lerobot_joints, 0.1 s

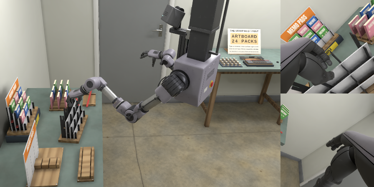R joints 9 26 132 11 -69 0, 537 -355 295, 55 -21 -80, 83 24 51, 96, tips 15 -12 123, 26 105 124, 5 106 125, -16 106 122, -40 102 103. L joints 35 4 85 -14 -78 20, 658 353 190, 12 8 -99, -91 -40 -14, 14, tips 15 -32 124, 22 -62 125, 5 -61 126, -12 -62 121, -31 -62 109. Torso joints 463. Base. Camera -495 1460 1189, 44 -75 -50, -84 -54 6
{"right_j1.pos": 8.6, "right_j2.pos": 25.8, "right_j3.pos": 131.9, "right_j4.pos": 11.3, "right_j5.pos": -68.7, "right_j6.pos": 0.1, "right_grip.pos": 100, "right_thumb_x.pos": 15.0, "right_thumb_y.pos": -12.1, "right_thumb_z.pos": 123.1, "right_index_x.pos": 25.9, "right_index_y.pos": 105.5, "right_index_z.pos": 124.4, "right_middle_x.pos": 5.0, "right_middle_y.pos": 106.4, "right_middle_z.pos": 125.3, "right_ring_x.pos": -16.1, "right_ring_y.pos": 106.2, "right_ring_z.pos": 121.7, "right_little_x.pos": -39.7, "right_little_y.pos": 102.0, "right_little_z.pos": 103.2, "left_j1.pos": 34.9, "left_j2.pos": 4.0, "left_j3.pos": 85.4, "left_j4.pos": -13.9, "left_j5.pos": -78.4, "left_j6.pos": 19.9, "left_grip.pos": 15, "left_thumb_x.pos": 15.0, "left_thumb_y.pos": -32.4, "left_thumb_z.pos": 124.5, "left_index_x.pos": 21.8, "left_index_y.pos": -61.9, "left_index_z.pos": 125.3, "left_middle_x.pos": 5.0, "left_middle_y.pos": -61.5, "left_middle_z.pos": 125.7, "left_ring_x.pos": -12.1, "left_ring_y.pos": -61.8, "left_ring_z.pos": 121.3, "left_little_x.pos": -31.3, "left_little_y.pos": -62.5, "left_little_z.pos": 108.8, "t1.pos": 463.3, "forward.pos": 0.0, "left.pos": 0.0, "turn_left.pos": 0.0}

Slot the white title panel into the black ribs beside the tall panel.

{"right_j1.pos": 8.6, "right_j2.pos": 25.7, "right_j3.pos": 131.9, "right_j4.pos": 11.3, "right_j5.pos": -68.8, "right_j6.pos": 0.0, "right_grip.pos": 100, "right_thumb_x.pos": 15.0, "right_thumb_y.pos": -12.0, "right_thumb_z.pos": 123.1, "right_index_x.pos": 25.9, "right_index_y.pos": 105.4, "right_index_z.pos": 124.4, "right_middle_x.pos": 5.0, "right_middle_y.pos": 106.3, "right_middle_z.pos": 125.3, "right_ring_x.pos": -16.1, "right_ring_y.pos": 106.2, "right_ring_z.pos": 121.8, "right_little_x.pos": -39.7, "right_little_y.pos": 102.0, "right_little_z.pos": 103.2, "left_j1.pos": 34.3, "left_j2.pos": 6.1, "left_j3.pos": 90.6, "left_j4.pos": -12.1, "left_j5.pos": -83.3, "left_j6.pos": 20.5, "left_grip.pos": 15, "left_thumb_x.pos": 14.9, "left_thumb_y.pos": -32.5, "left_thumb_z.pos": 124.4, "left_index_x.pos": 21.6, "left_index_y.pos": -62.0, "left_index_z.pos": 126.0, "left_middle_x.pos": 5.0, "left_middle_y.pos": -60.8, "left_middle_z.pos": 125.7, "left_ring_x.pos": -12.3, "left_ring_y.pos": -61.8, "left_ring_z.pos": 121.3, "left_little_x.pos": -30.7, "left_little_y.pos": -61.8, "left_little_z.pos": 108.8, "t1.pos": 463.3, "forward.pos": -0.1, "left.pos": -0.1, "turn_left.pos": 0.0}
